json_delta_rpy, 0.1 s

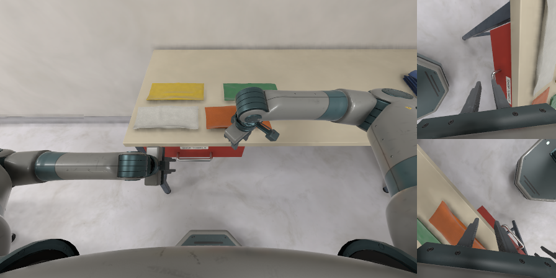R 497 -119 879, 24 -6 -97, -62 76 -20, 45. L 451 153 770, 43 -21 -88, 90 0 45, 30. Base. Head 0 55. Camera 127 1 1430, 57 0 -82, 0 -100 0

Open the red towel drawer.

{"right": {"position": {"x": 16.7, "y": -3.0, "z": 0.6}, "rotation": {"roll": 1.2, "pitch": 0.7, "yaw": -4.0}, "grip": 0.36}, "left": {"position": {"x": 3.7, "y": -5.5, "z": -2.6}, "rotation": {"roll": -0.7, "pitch": 0.0, "yaw": -0.2}}}
